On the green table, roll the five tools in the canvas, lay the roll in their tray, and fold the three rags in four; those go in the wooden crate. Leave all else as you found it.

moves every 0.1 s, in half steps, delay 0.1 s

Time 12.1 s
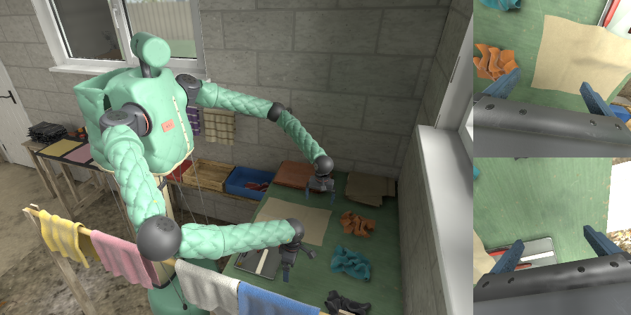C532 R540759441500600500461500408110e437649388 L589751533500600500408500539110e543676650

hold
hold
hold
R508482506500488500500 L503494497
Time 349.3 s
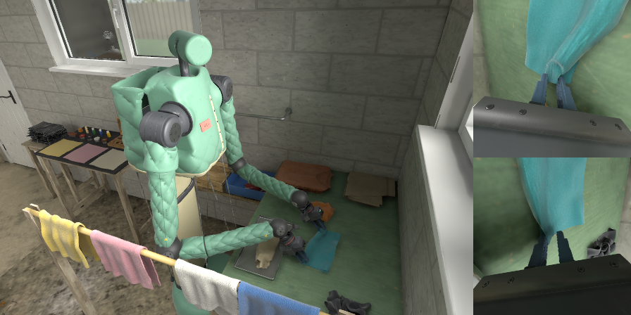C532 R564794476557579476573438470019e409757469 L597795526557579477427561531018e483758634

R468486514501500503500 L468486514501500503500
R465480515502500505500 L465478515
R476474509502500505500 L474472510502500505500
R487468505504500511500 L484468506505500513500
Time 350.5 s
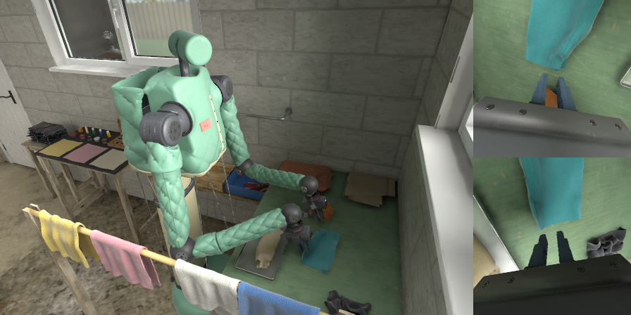C532 R564776477527595488588470463019e428756468 L592776527528595489412530537018e497757625

L505488493503500508500
hold
hold
hold
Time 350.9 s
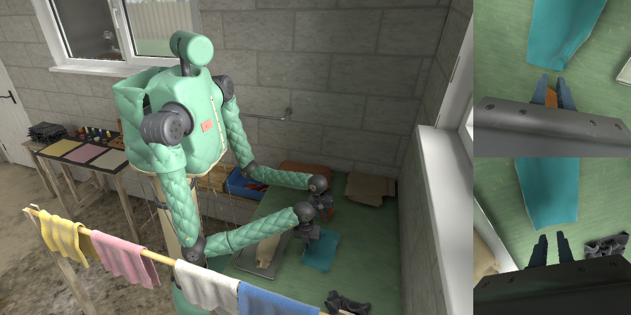C532 R568773476519598492590479462019e437755468 L594774525519598492410521538018e502756619

R500498500
hold
hold
R500498500
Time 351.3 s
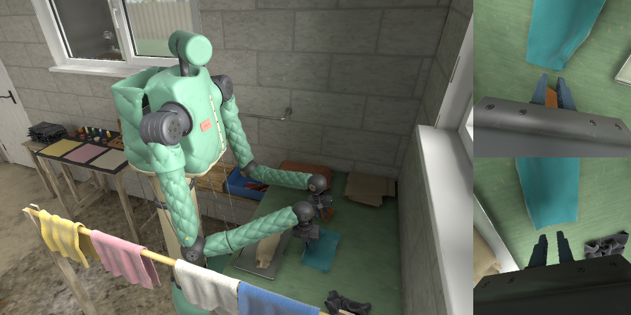C532 R568773476519598492590479462019e437755468 L594774525519598492410521538018e502756619

hold
hold
hold
R500498496
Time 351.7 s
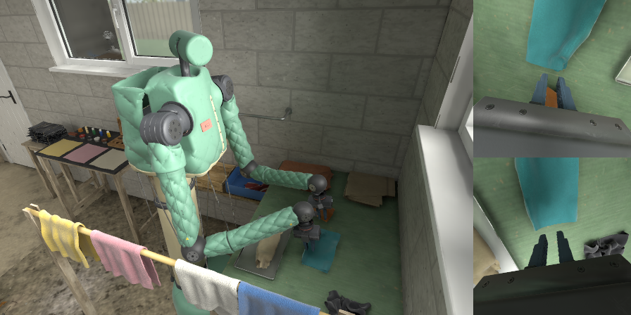C532 R568773476519598492590479462019e437755468 L594774525519598492410521538018e502756619

R512494472498500499500e520498500
R533486434494500498500e536496502 L500498500
R551480391493500497500e554492506
R559476358493502497500e567486505
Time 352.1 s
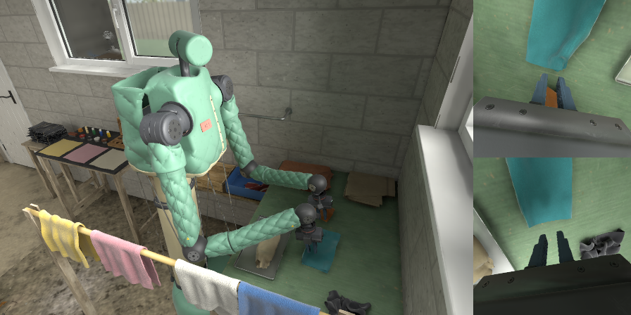C532 R571772470520598490590478462019e440755468 L594774525519598492410521538018e502756619

R556476339492502499500e576484506
R548476338494500499500e580482506
R533484357496498500500e571482507
R519488386e560482506
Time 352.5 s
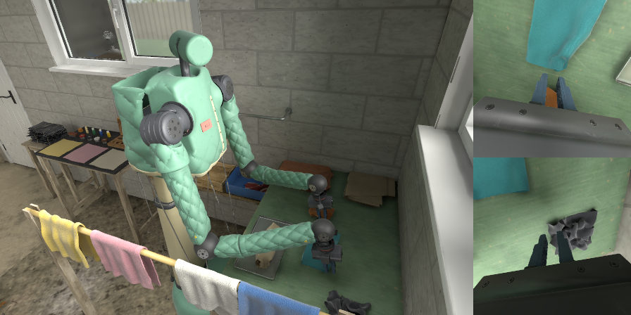C532 R584768435520597486590476463019e456752470 L594774525519598492410521538018e502756619

R508492425497500501500e542486503
R502494464497500501500e528492501
hold
hold
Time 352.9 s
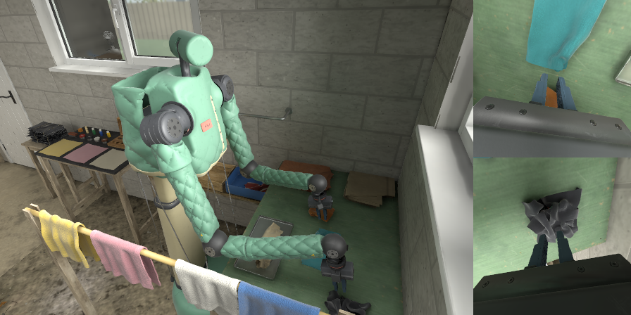C532 R586767421520597485590476464019e461750471 L594774525519598492410521538018e502756619

hold
R498498499
hold
hold
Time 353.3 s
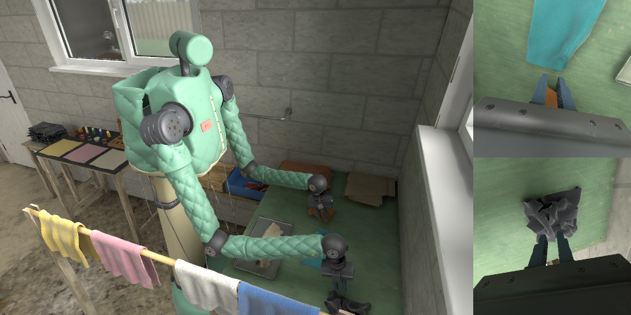C532 R586767421519597485590476464019e461750471 L594774525519598492410521538018e502756619

R497496501
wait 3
Le519494506
R497498501 Le542486529
Le559478545
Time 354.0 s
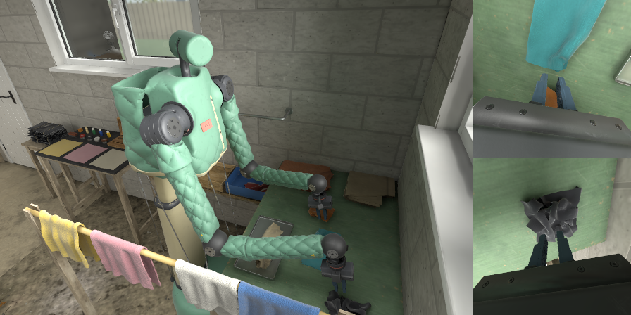C532 R586767421520597485590476464019e461750471 L594774525519598492410521538018e502755620

Le565472547
Le565470546
Le567468542
Le566466539
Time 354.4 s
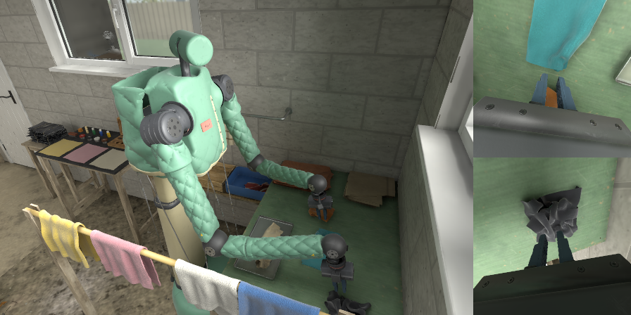C532 R586768421519597485590476464019e461751471 L594774525520598492410521538018e517749633

Le565462537
Le564460534
Le567458531
Le564458528
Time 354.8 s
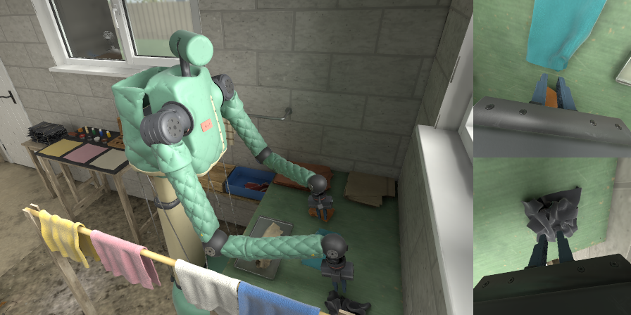C532 R586767421520597485590476464019e461750471 L594774525520598492410521538018e527743640

Le565454526
Le560454522
Le562452518
L496496498e559452515
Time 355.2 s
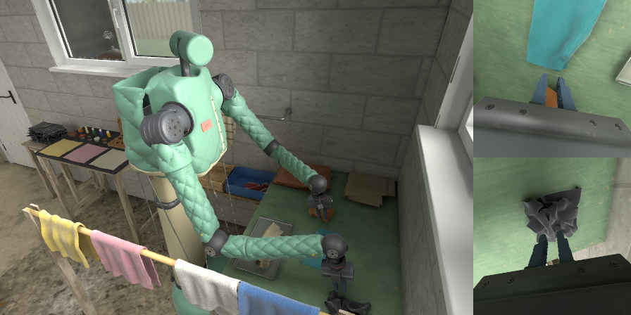C532 R586767421519597485590476464019e461750471 L594774525520598492410521538018e539734647

Le560450513
Le559448510
Le554450506
Le552448505
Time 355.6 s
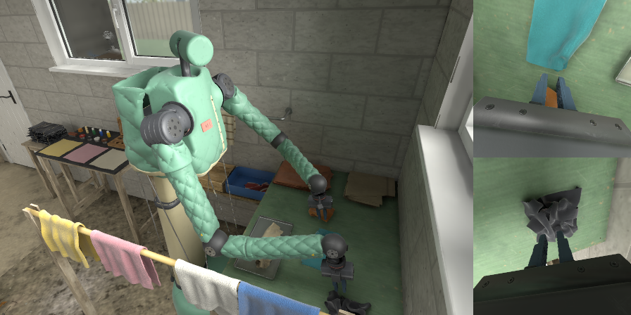C532 R586768421519597484590476464019e461751471 L594774525520598492410521538018e551723651

Le554446501
Le552448501
L495498491499496502528e542460488
L490498474498482504500e521492467
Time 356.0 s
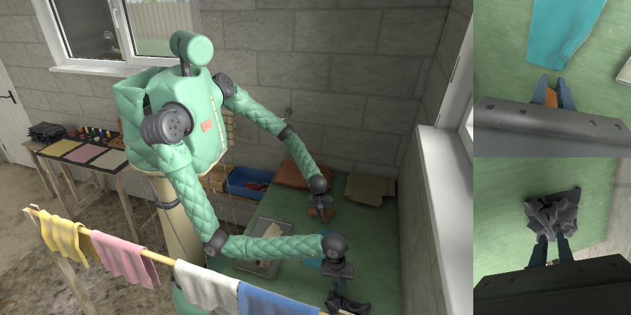C532 R586768421519597484590476464019e461751471 L594774525520598492410521538018e561712653

L482498455498470506500
L480500450497464507500
L481500448497464507500
L482502451496464505500
